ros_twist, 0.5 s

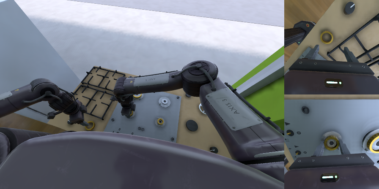R 350 141 903, 0 0 -100, 100 -4 0, 48. L 253 386 956, 0 0 -100, 84 55 0, 84. Base. Head 10 58. Camera 121 16 1533, 52 9 -85, 17 -98 0

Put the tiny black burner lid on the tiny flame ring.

right_twist: {linear: {x: 0.000, y: 0.000, z: -0.001}, angular: {x: 0.00, y: 0.00, z: 0.00}}
right_gripper: {position: 0.062}
left_twist: {linear: {x: 0.000, y: 0.001, z: 0.001}, angular: {x: 0.00, y: 0.00, z: 0.00}}
left_gripper: {position: 0.074}
cmd_vel: {linear: {x: 0.000, y: 0.000}, angular: {z: 0.000}}
head: {pan: 0.00, tilt: 0.00}
